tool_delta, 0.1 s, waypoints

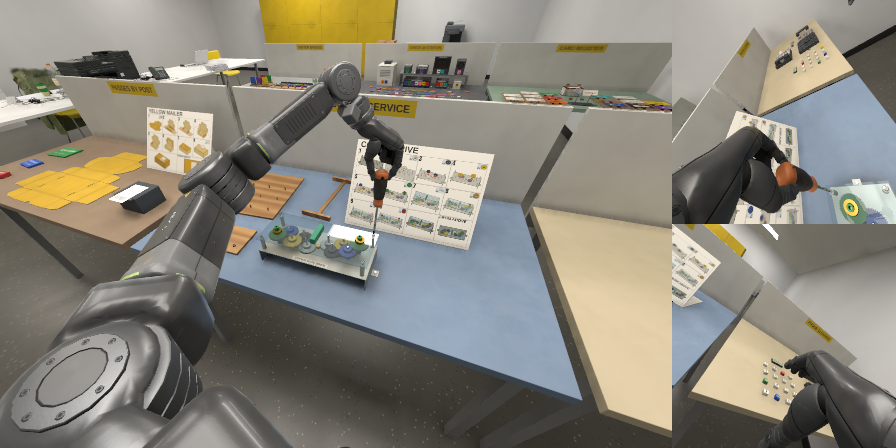R 566 369 -19, 24 91 35, 51 -42 75, 96, tips 15 -12 123, 21 106 124, 4 106 125, -13 107 122, -28 104 102. L 107 299 539, 0 100 0, -100 0 -2, 12, tips 16 -26 124, 16 -61 125, 7 -45 62, -11 -43 56, -22 -42 51. Base. Head 37 38. Camera 591, -2 64 77, 100 3 0

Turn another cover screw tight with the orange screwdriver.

R500500500499499500500t500500500r500500500 L498500499500501479488t502490498i501510497m500500501r501500501l501501500 B500500499 E498501
